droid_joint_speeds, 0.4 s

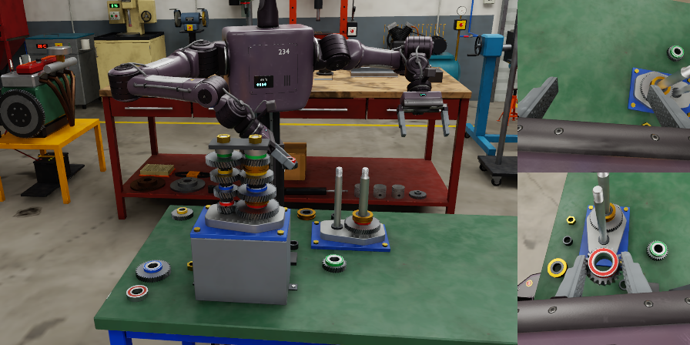R joints 80 55 -84 112 -47 13 -112, 476 -34 246, 10 72 -68, 99 -14 0, 42. L joints 135 105 -120 128 -66 -9 -80, 472 369 299, 65 -14 -74, -21 -98 0, 110. Torso joints 777. Base. Camera 1747 -346 719, -92 16 -36, 18 98 -2

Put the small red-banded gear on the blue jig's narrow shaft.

[0.13, -0.83, -0.09, -0.50, -0.01, 0.00, 0.04, 0.71, 0.00, 0.01, 0.00, 0.01, 0.00, 0.00, 0.00, 0.00, 0.001, 0.000, 0.000, 0.000]
